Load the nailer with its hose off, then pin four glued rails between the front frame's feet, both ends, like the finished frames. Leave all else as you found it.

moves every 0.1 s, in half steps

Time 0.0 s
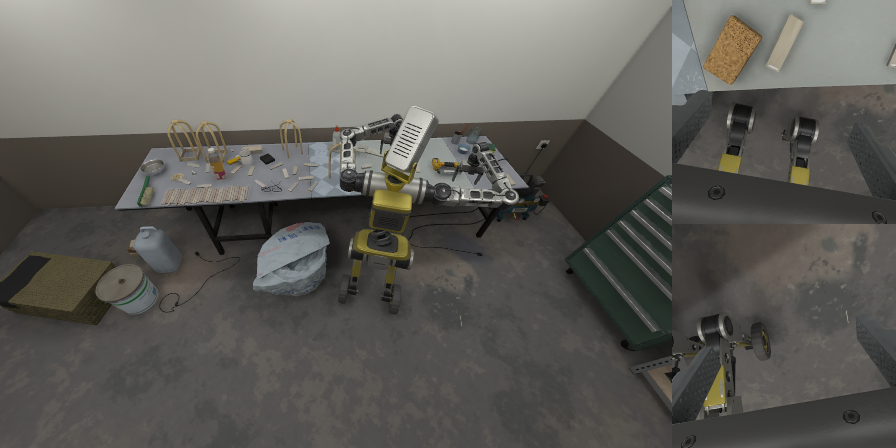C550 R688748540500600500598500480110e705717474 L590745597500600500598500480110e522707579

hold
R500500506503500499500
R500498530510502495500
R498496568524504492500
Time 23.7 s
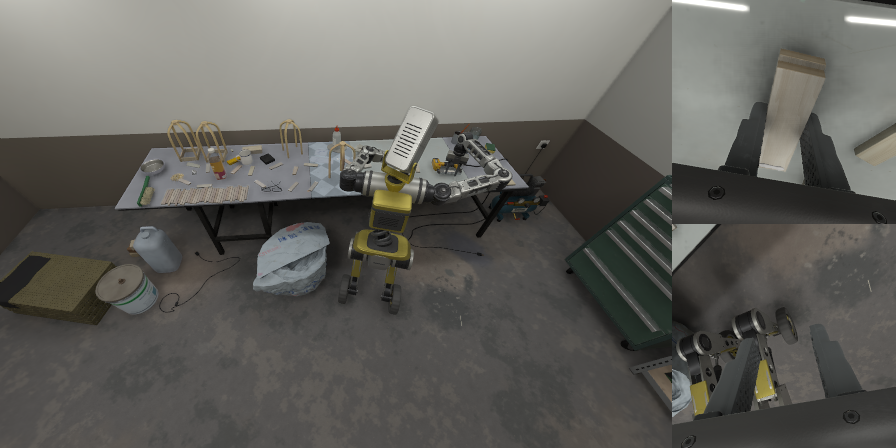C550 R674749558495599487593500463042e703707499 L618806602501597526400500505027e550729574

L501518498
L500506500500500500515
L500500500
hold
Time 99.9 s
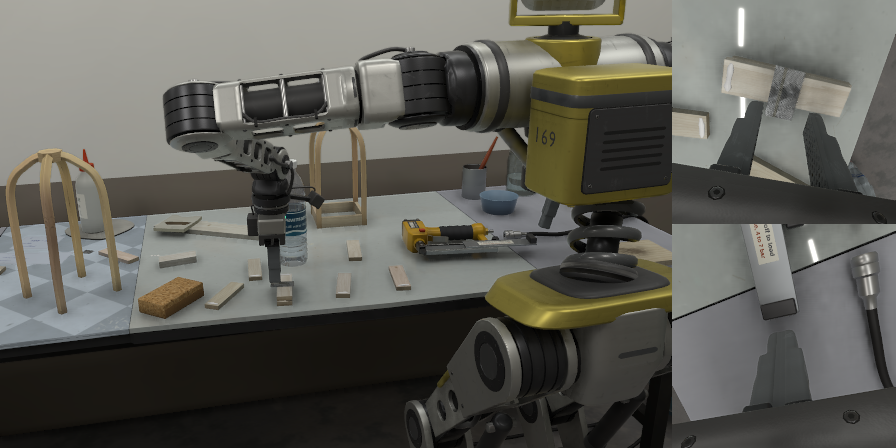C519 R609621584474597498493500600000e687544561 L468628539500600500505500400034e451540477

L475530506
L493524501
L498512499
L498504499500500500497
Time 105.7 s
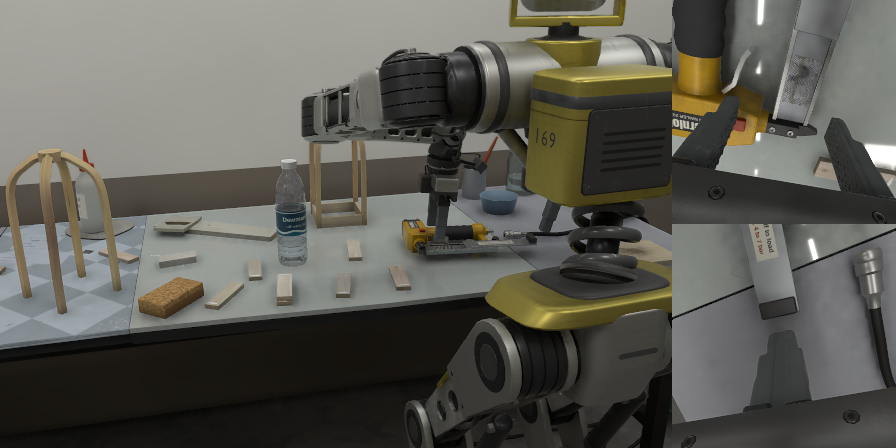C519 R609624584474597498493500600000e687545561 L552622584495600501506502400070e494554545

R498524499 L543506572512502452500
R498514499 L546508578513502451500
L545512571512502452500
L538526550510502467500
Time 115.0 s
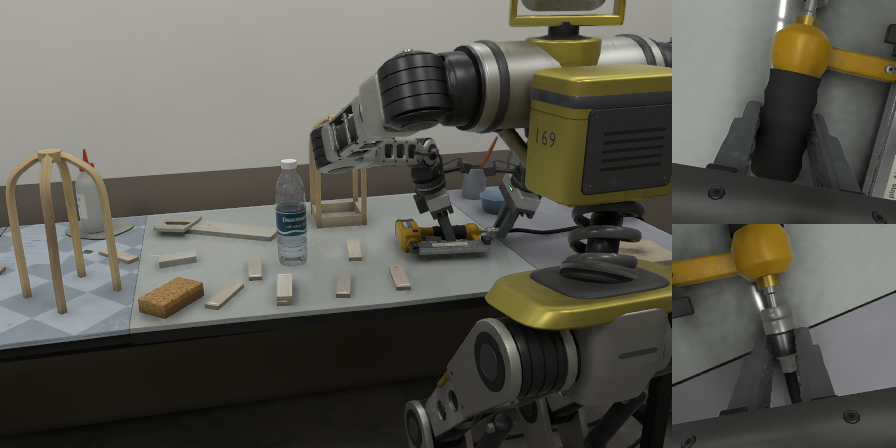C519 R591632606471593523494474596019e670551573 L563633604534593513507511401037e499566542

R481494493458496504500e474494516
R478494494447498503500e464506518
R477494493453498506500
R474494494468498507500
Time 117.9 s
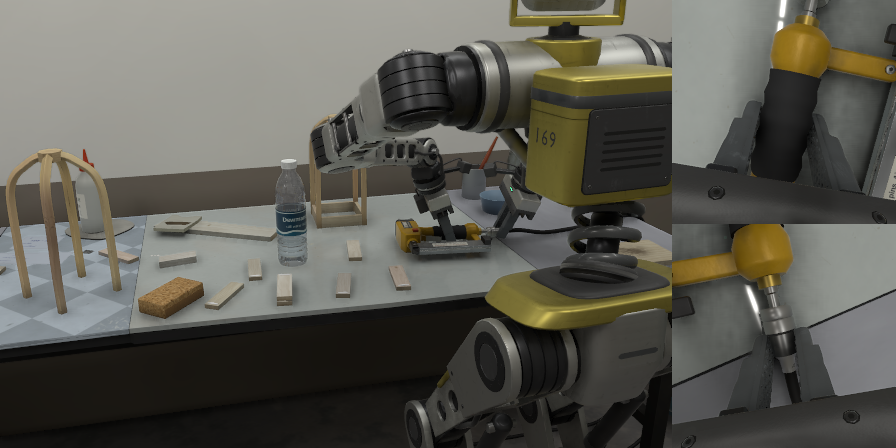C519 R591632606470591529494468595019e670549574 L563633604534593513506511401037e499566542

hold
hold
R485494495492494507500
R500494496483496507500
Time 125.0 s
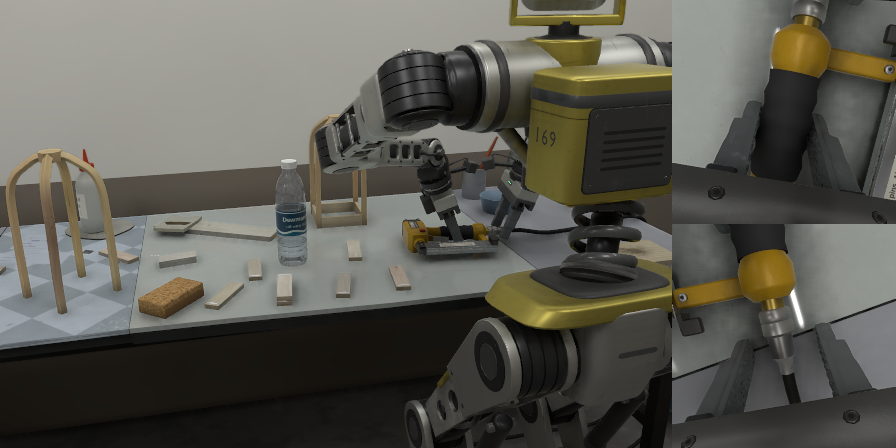C519 R591631605468595508492490599050e667545576 L567633603536592513506511401038e501566543

hold
hold
L501500498498500499500
R502498501
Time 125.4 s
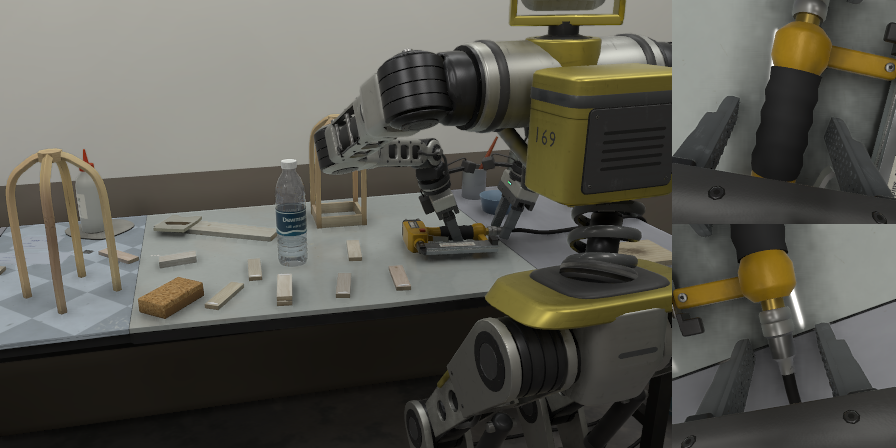C519 R591631605468595507492490599050e667545576 L566633603537592512506511401070e501566543

R507480499
R512462497 L498496499
R515456496 L490476497
R514458498498502499520 L479454492500498500540
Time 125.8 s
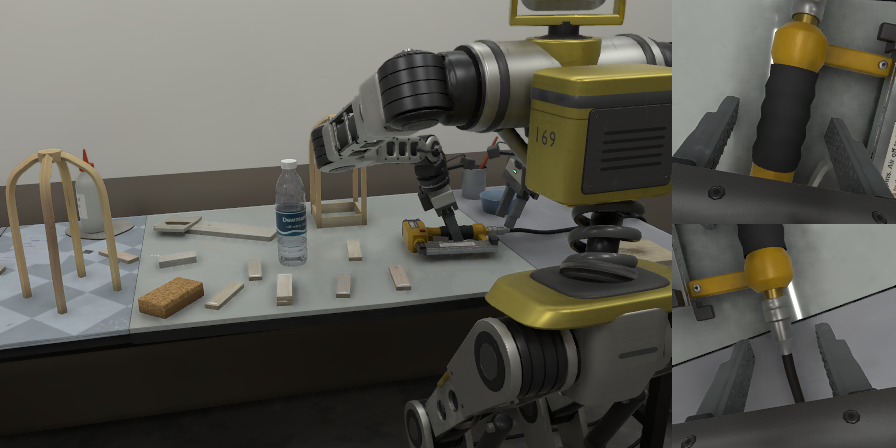C519 R594624604469595507492490599053e671542575 L565630603537592512506511401070e500566543

R519458507494516499500 L467438477499498497500
R525454517490532497500 L458436457495502496500
R533442527485548495500 L452452430493508492500
R543428534480560495500 L447468407490510488500
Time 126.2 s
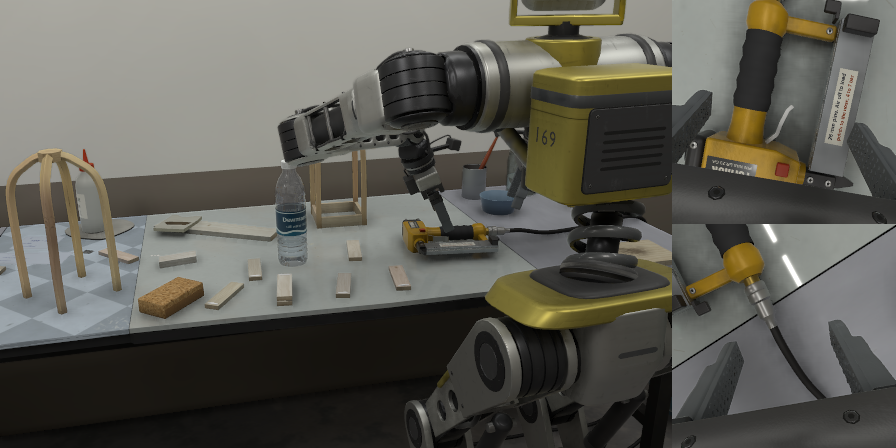C519 R600612609473596507520498598070e675538573 L556618591541591508504507400110e486561537

R548420539480566495500e516462490 L444478395489512486500e450500462
R550418540481568493500e511460492 L448480401491512487500e425490430
R549418542483568494500e504466495 L458486417493510488500
R548416539484570492500e502468496 L470490439494508490500
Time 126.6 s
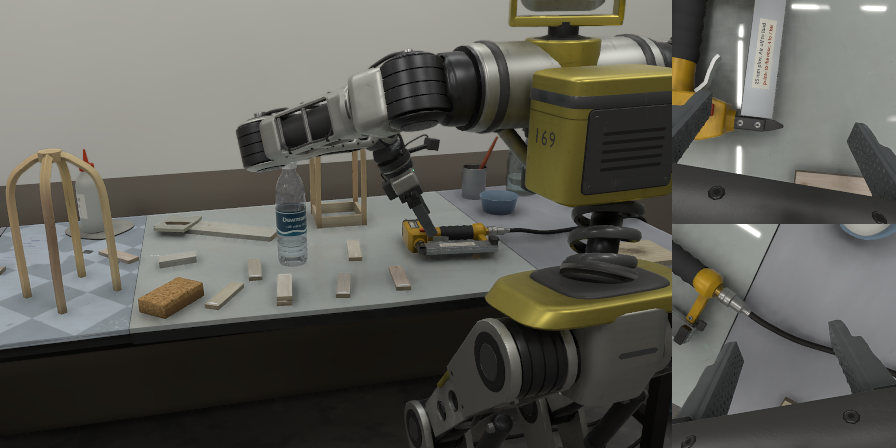C519 R610594617480598506565509575070e677530571 L546614572549587500497501400110e470559522

R550416540486570493500e499466497 L486494469
R550418540486570493500
R550418540486570491500
R550416540488570492500 L500500500
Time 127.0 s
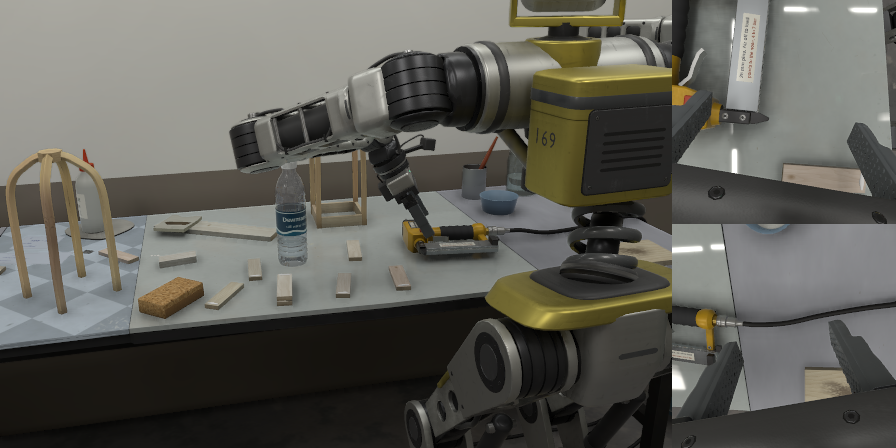C519 R621576626489599504595510531070e676523571 L545614570550587498496500400110e467559519

R548416539491570491500
R548418539491570491500
R546422538494568490500e467458513
R544426537494562490500
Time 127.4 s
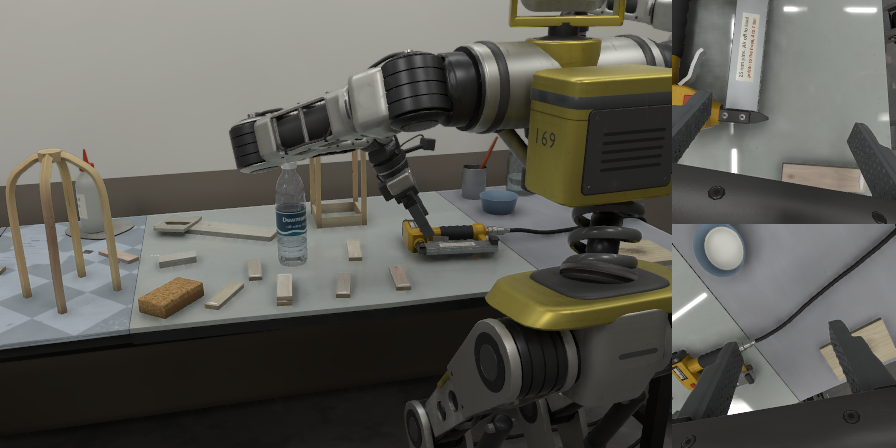C519 R631558634497600501598504480070e671516572 L545613570550587498496500400110e467559519

R535440528495550491500
R524458519498538495500
R514478511499520497500
hold
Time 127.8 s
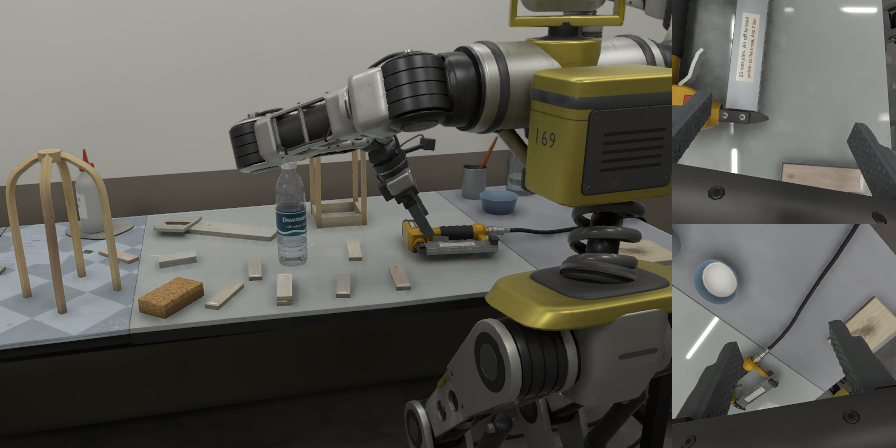C519 R636550638500600499591500458070e666511574 L545613570550587498496500400110e467559519

R500502500
hold
B499500501
B494500506
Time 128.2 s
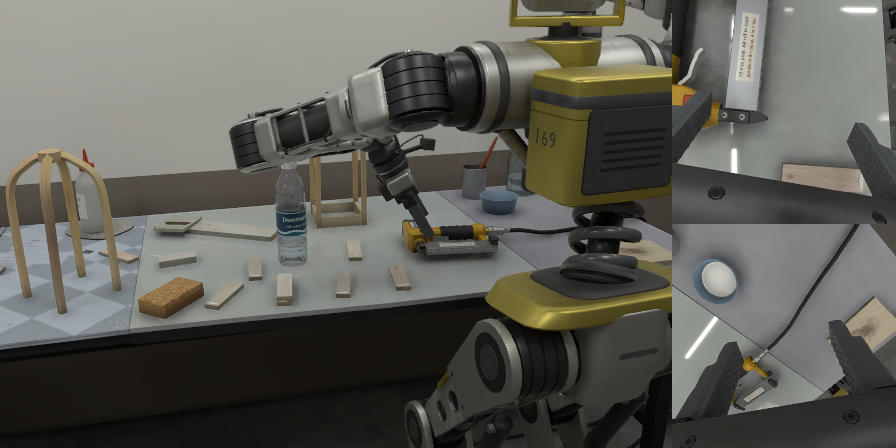C519 R635551638500600499591500459070e666511574 L545614569550587498496500400110e467559519

B484500517
B472499530
R496498498 B460498542
L499500497 B451498552
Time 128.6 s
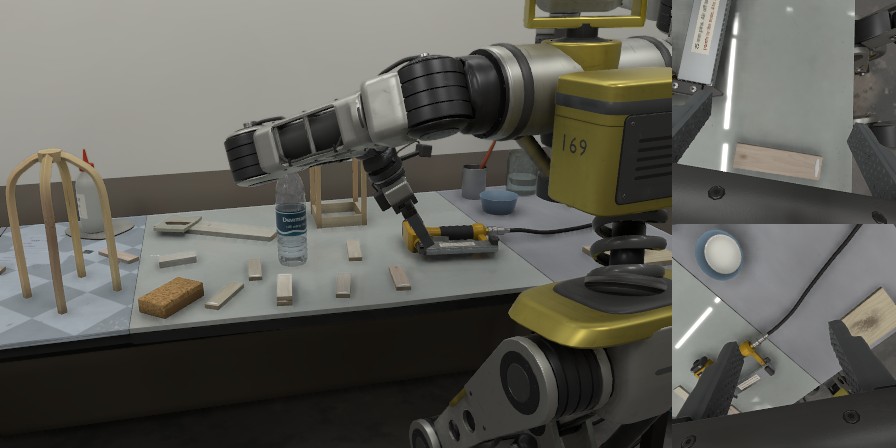C519 R624551630500600499595500468070e661511571 L541614553550587503506500400110e468559499

B444497561
L498500499 B439496567
R500498500 B435496570
B434496571
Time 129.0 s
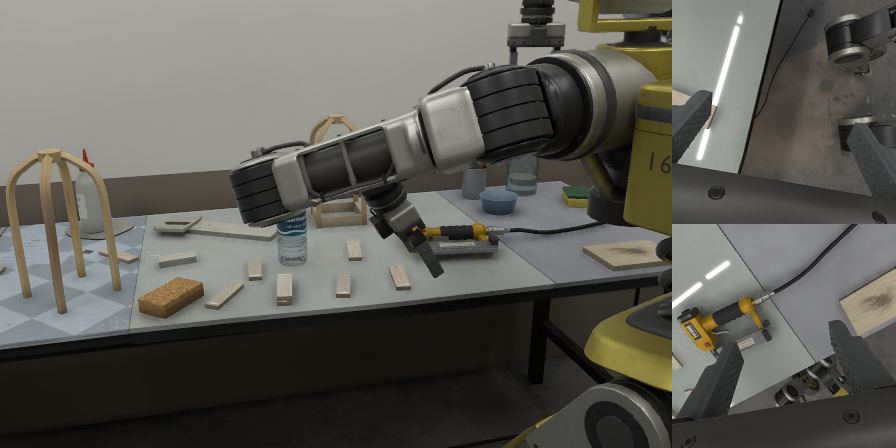C519 R604551610500600499599500488070e652511560 L537614518548587513526500403110e477559452

B435496570
B439496567
B444496561
B451497554
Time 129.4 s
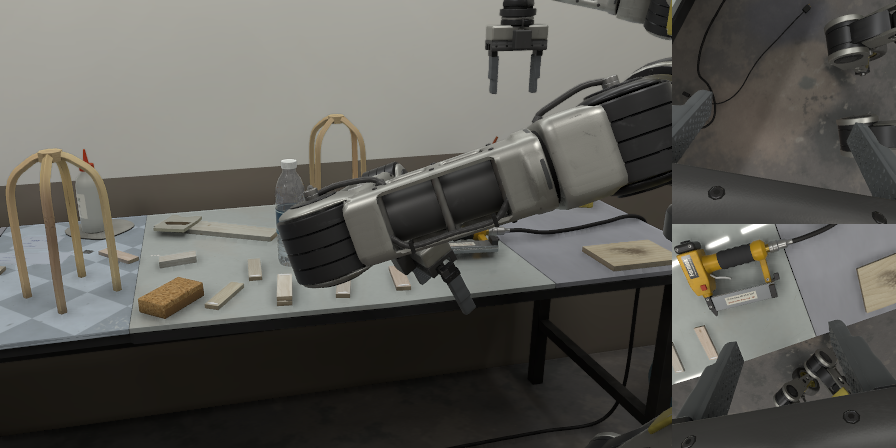C519 R588551588500600500600500507070e645511548 L541614484545587523544501410110e495559407

B459498544
R502502501 B470499533
B481500521
L501500503 B493500509
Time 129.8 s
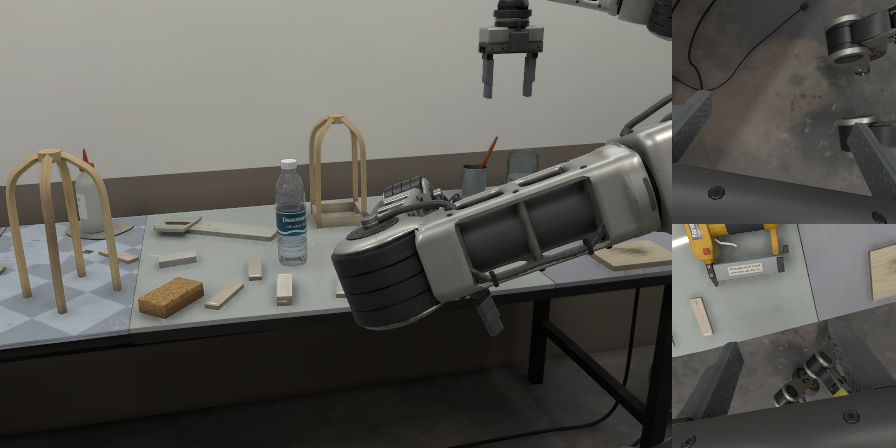C519 R583551577500600500599500516070e643511541 L545613469542587526552501415110e509559385

R501502503 B504500505
B513500510
B521501518
B529501526
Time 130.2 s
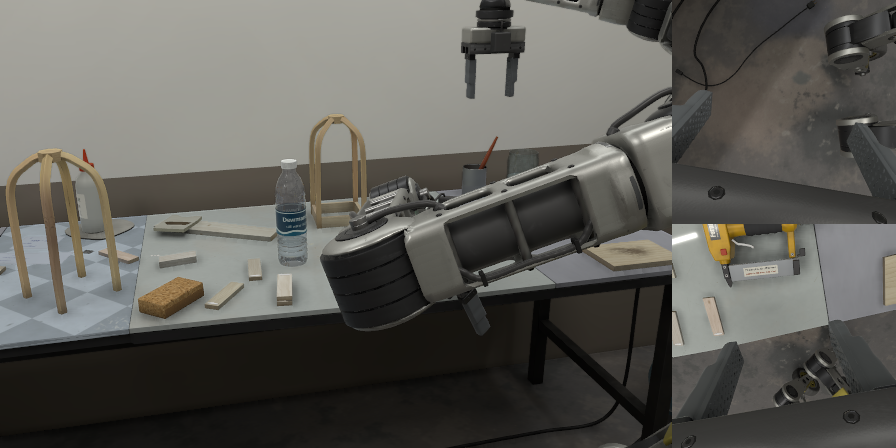C519 R573551579500600500598500520070e636511544 L539613471541587528555501417110e506559385

R496500500 B537501533
B545501540
L498502499 B551502546
B557503551
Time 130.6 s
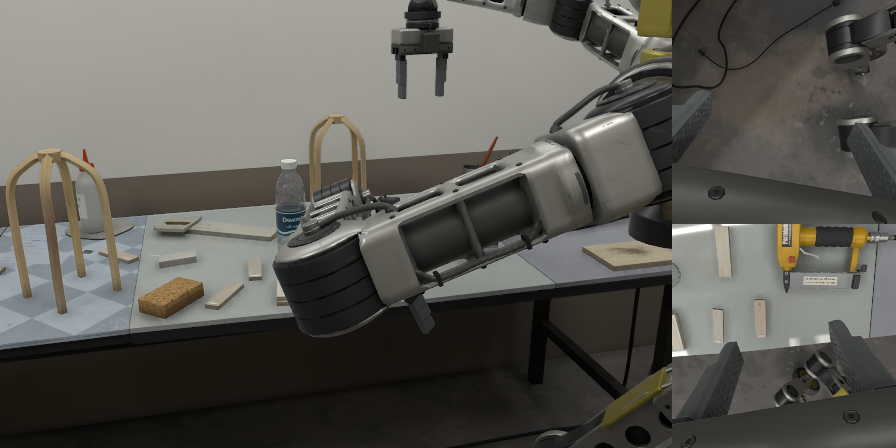C519 R536551584500600499595500532070e607511556 L517613472538587533565500424110e496559382

R498500499 B562504555
B566504559
B568504561
B570504563
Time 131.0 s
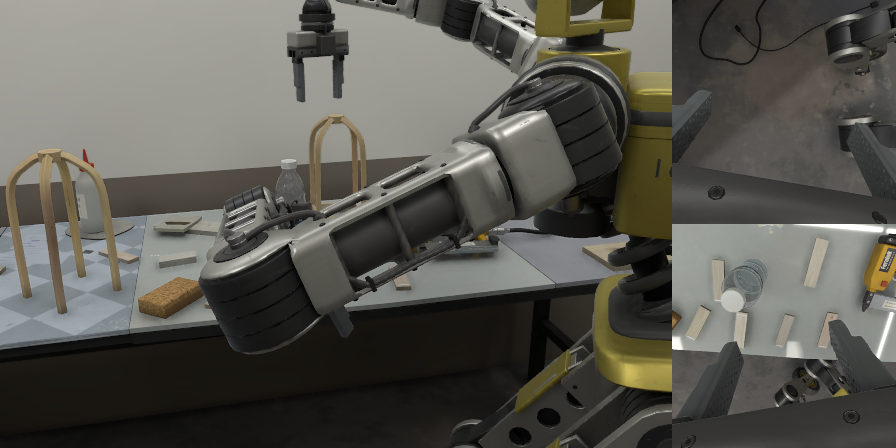C519 R485551582500600499588500548070e560511567 L486614468531587539578500437110e482559377

B570504563
B570504563
B569504561
B566504559
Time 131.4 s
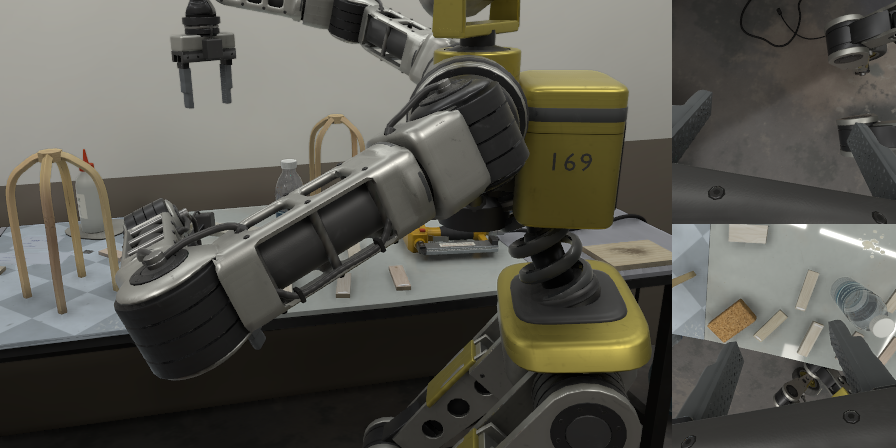C519 R432551570501600500577500564070e508511570 L454614459524587544588500452110e467559368

B562503556
B558503552
B552502546
B546502541
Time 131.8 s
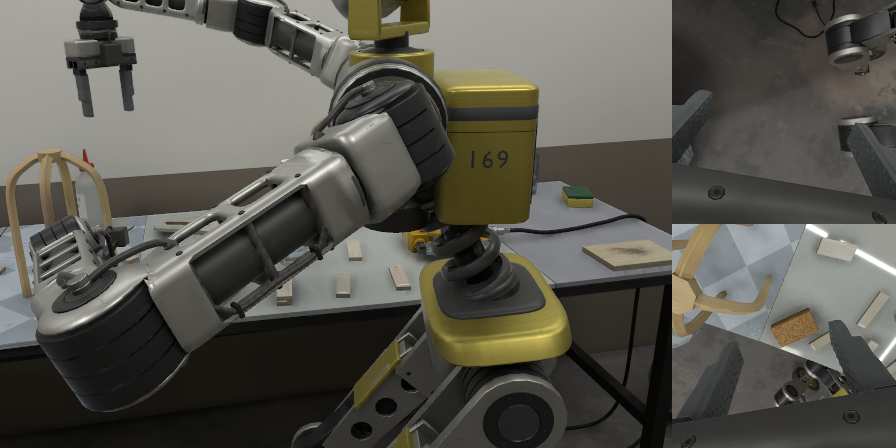C519 R392551554501600500567500575070e466511564 L430614447517587547594500466110e457559359

B539501535
R502500501 B531501528
B522500520
R504498502 B514500512
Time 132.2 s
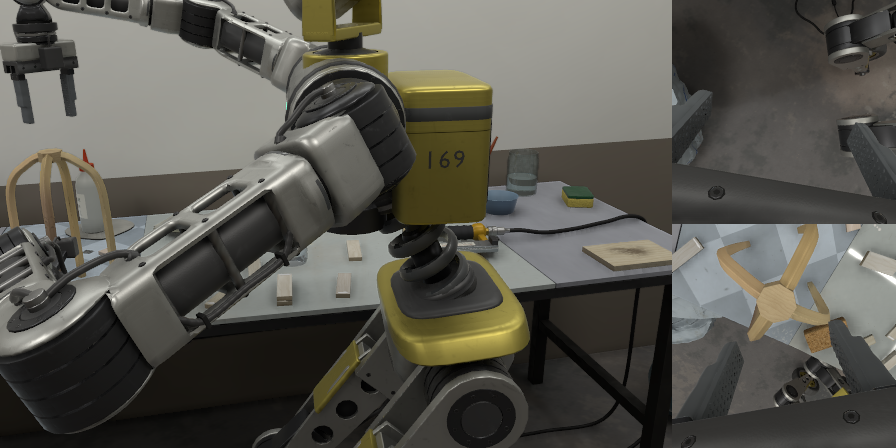C519 R373551543501600500561500579070e443511558 L419614439513587548596500474110e452559353

R504498502 L501498503
hold
hold
hold
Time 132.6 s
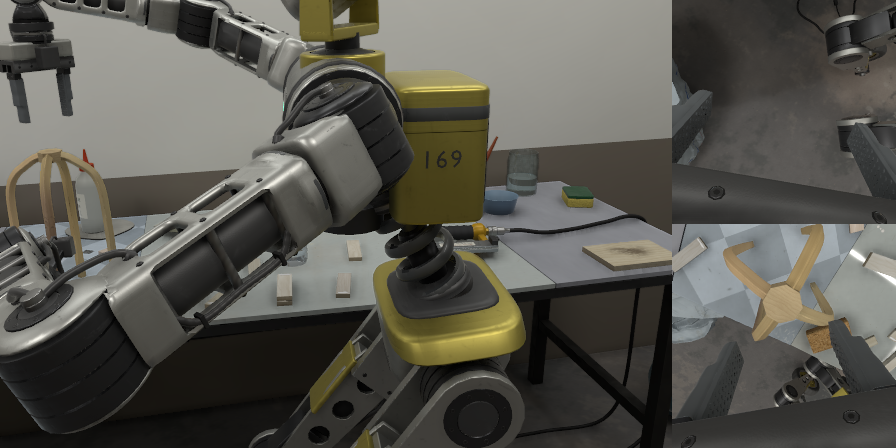C519 R372551543500600500561500580070e441511558 L419613439513587548597500474110e451559353

hold
hold
hold
R496520503
R496540505
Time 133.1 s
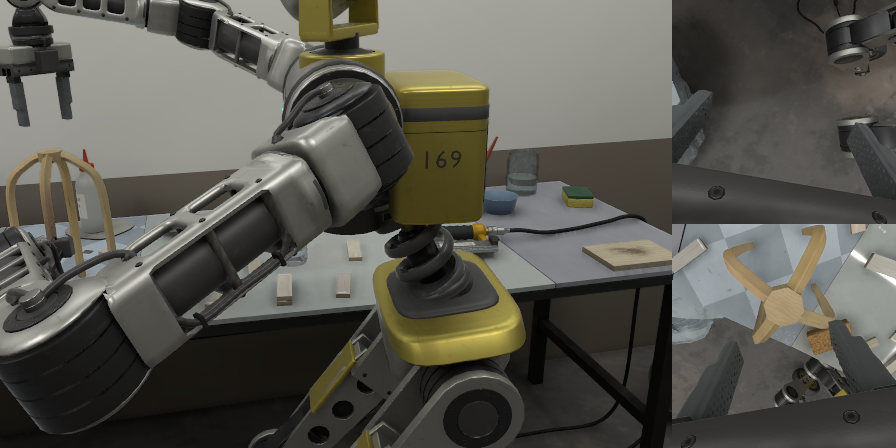C519 R372553543500600500561500580070e441512558 L419613439513587548597500474110e451559353

R494552508500498500500
R494554508
R495554506
R496552503
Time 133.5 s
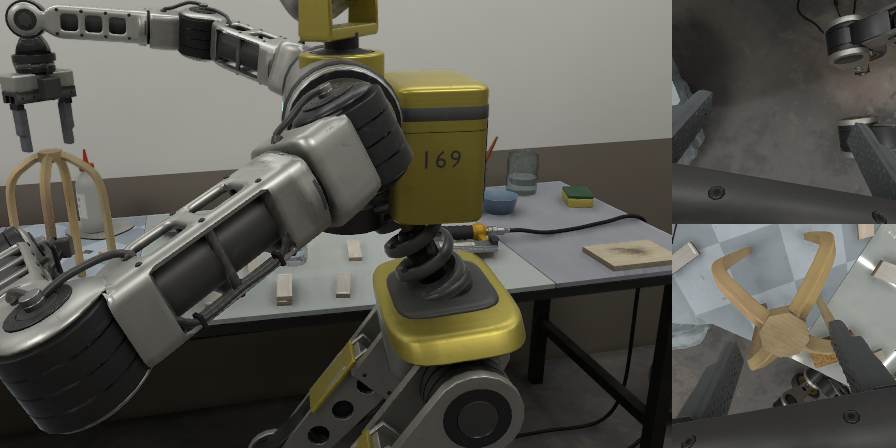C519 R370565545501600500560500580070e440517560 L419613439513587548597500474110e451559353

R499548502
R500542500500500500460
R500524500500500500460
R500508500500500500460
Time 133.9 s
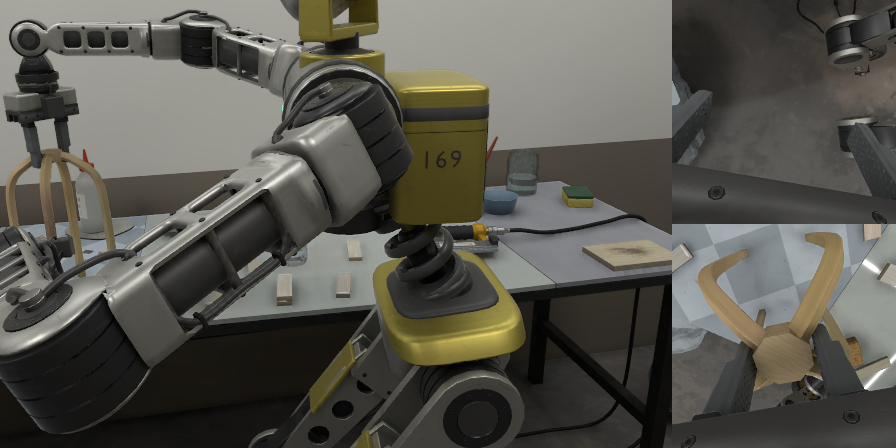C519 R370572545500600500560500580043e440520561 L419613439513587548597500474110e451559353

R500504500500500500490
R500504500500500500490
R500504500500498500490
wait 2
R500500500
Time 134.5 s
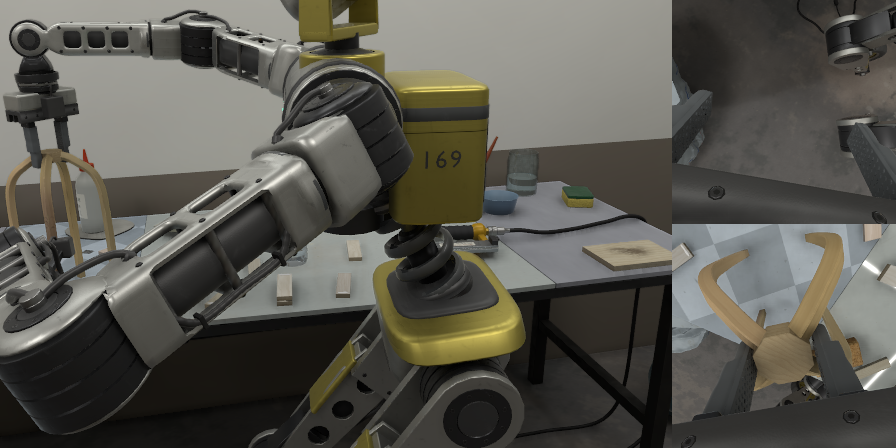C519 R370572545500600500559500581043e440520561 L419613439513587548597500474110e451559353

R500478500e502484496
R501454498
R503432495
R508430488
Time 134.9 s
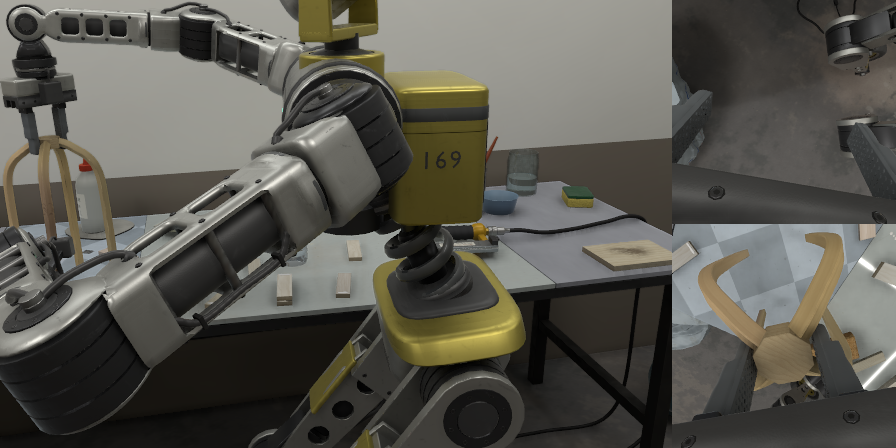C519 R371563545500600500559500581043e440517560 L419613439513587548597500474110e451559352

R531446459500496500500
R556468427500492500500
R571486410500490500500e527486522
R576494404500490500500e522486515
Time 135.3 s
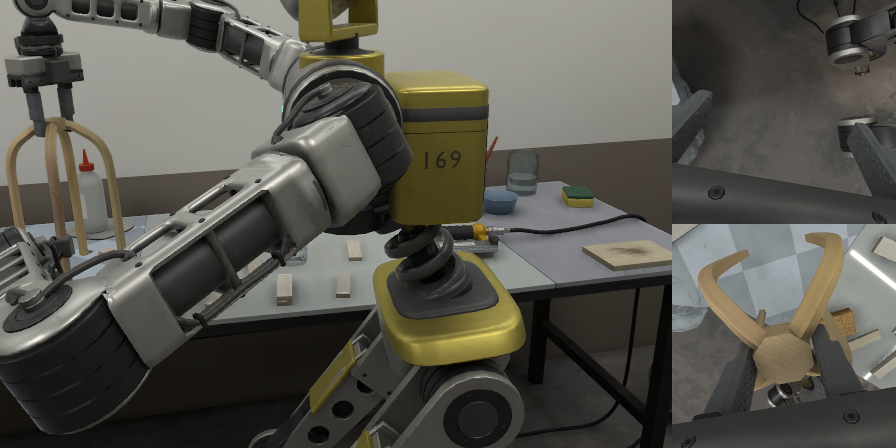C519 R381555531500600500555500583043e444513563 L419613439513587548597500474110e451559353

R578500400500488500500e512492508
R578500400498488499500e503492499
R578500400498490499500e497486492
R578500400498490499500e489482481
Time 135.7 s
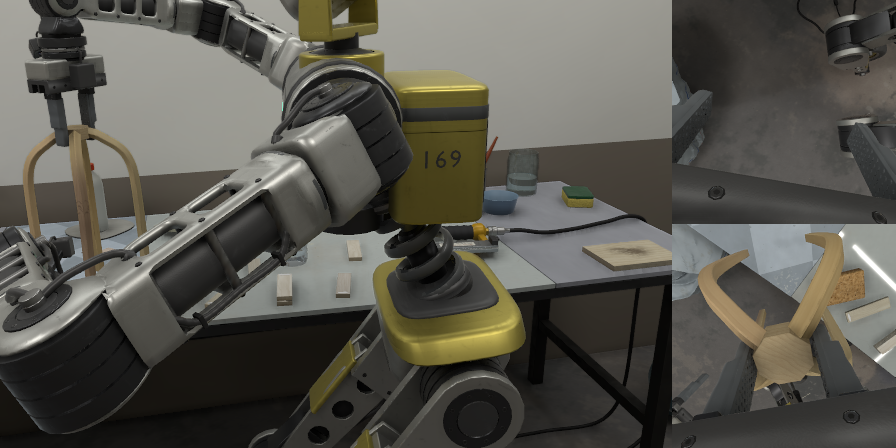C519 R398555511499600500548500588043e446510563 L419613439513587548597500474110e451559353

R579498398498488499500
R579498398498488499500
R574500403501490498500
R569500409501490498500
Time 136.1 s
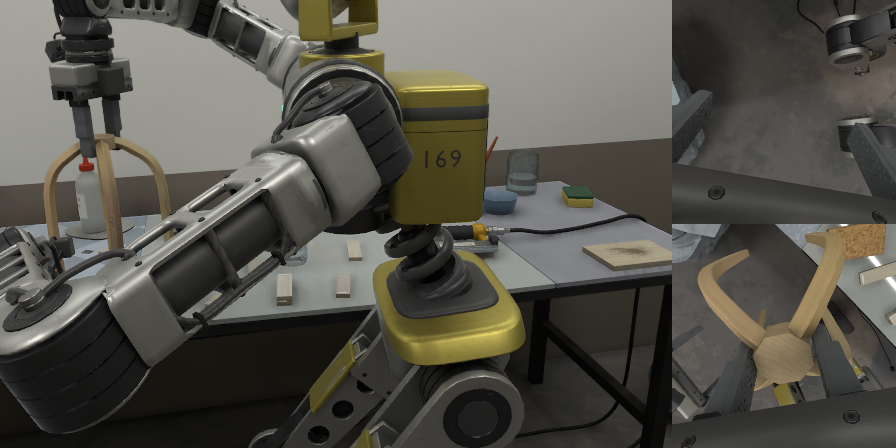C519 R414555490500600501541500591043e441506556 L419613439513587548597500474110e451559353

R558500426498492499500e481476457
R541500449498494499500e489480468
R522500473
hold
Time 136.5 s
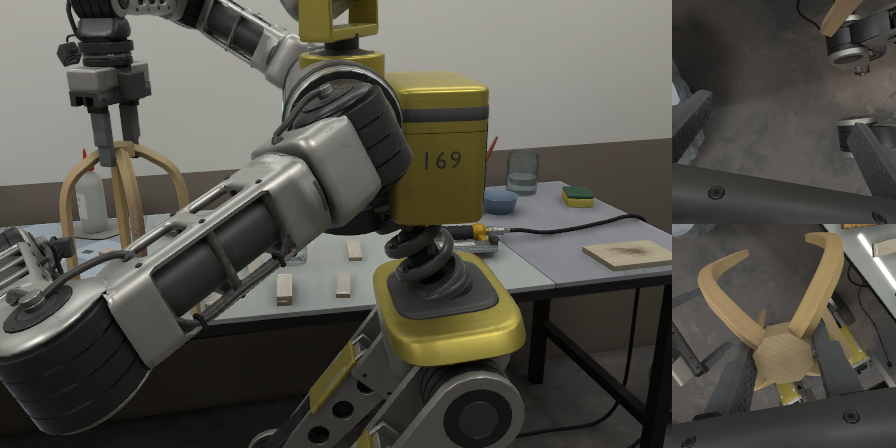C519 R423555478500600500537500593043e438502549 L419613439513587548597500474110e451559353

hold
hold
B497500497
B491500490
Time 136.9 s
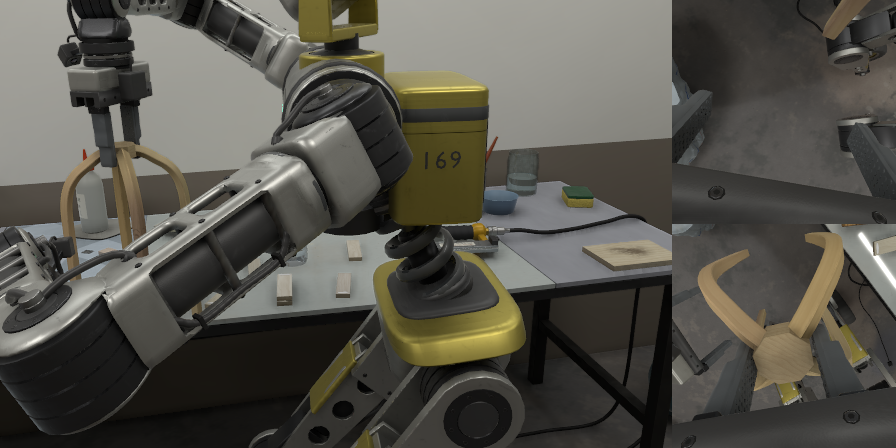C519 R424555478500600500537500593043e439502549 L419614440513587548596500474110e451559353

B482500480
B471501469
B462502459
L502498501 B454502450
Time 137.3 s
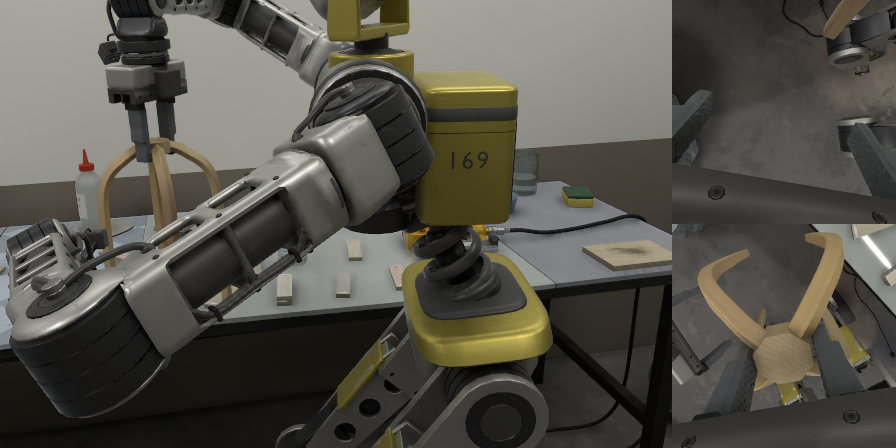C519 R437555486500600500545500589043e458502555 L429614448517587547594500465110e453559358

R502498501 L501500503 B447502442
B441503435
R502498501 B436504430
B433505426
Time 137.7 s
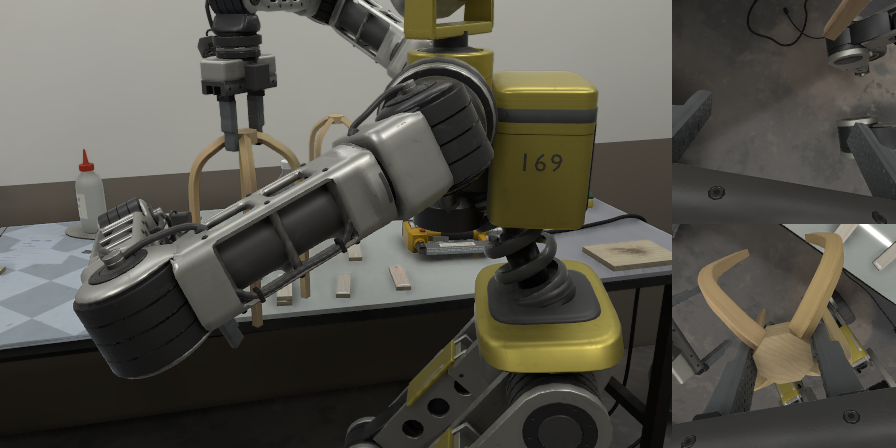C519 R469555499500600500561500579043e502502562 L454614463526587543586500448110e460559371

B432505424
B431505423
B432505425
B434505427
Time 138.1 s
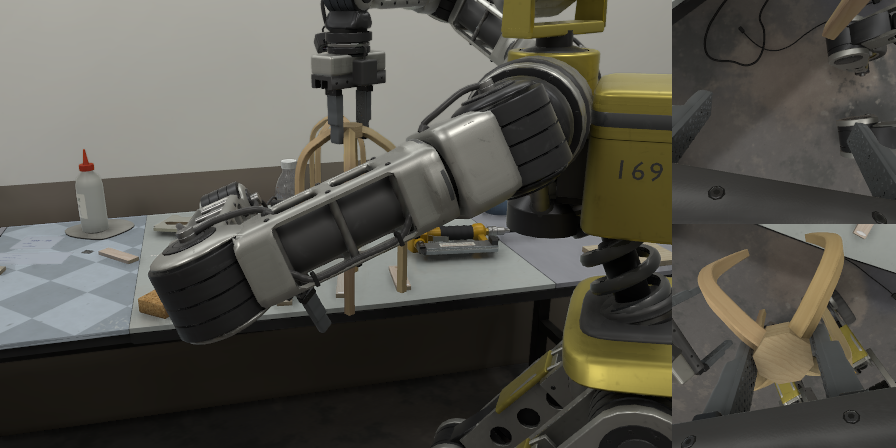C519 R509555506500600500577500563043e556502560 L486614474535587536571500430110e472559383

B438504431
B443503437
B450503445
B457502453
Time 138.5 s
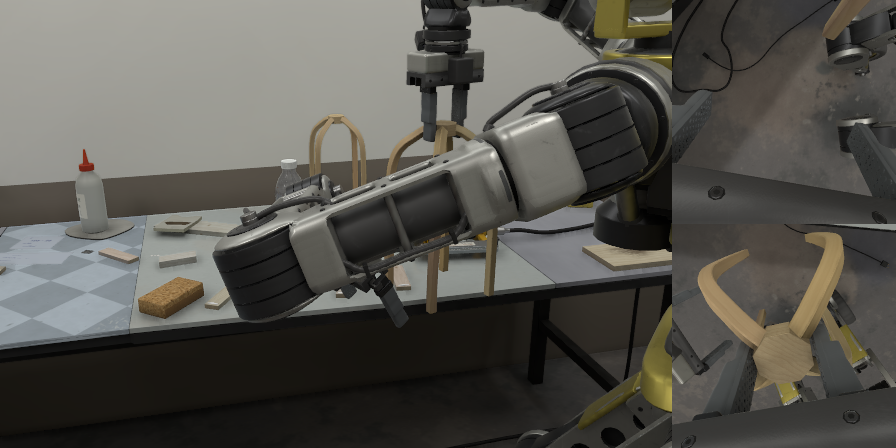C519 R544555504500600500588500547043e600502548 L515613478541587529557500418110e483559391

B466502461
B475501471
L498500499 B484500482
R496500500 L496500498 B494500492
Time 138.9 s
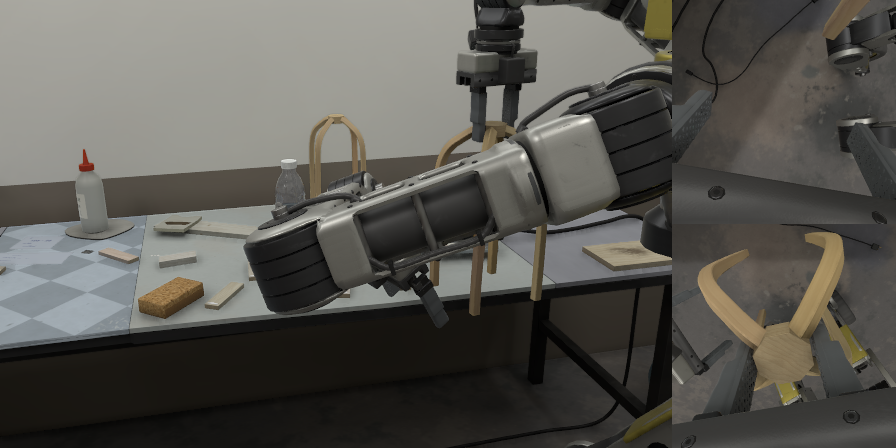C519 R559555501500600500592500539043e620502540 L528613477543587525549500413110e489559393

B506500491
B520499479
R501502503 L501502503 B534498462
B545498447
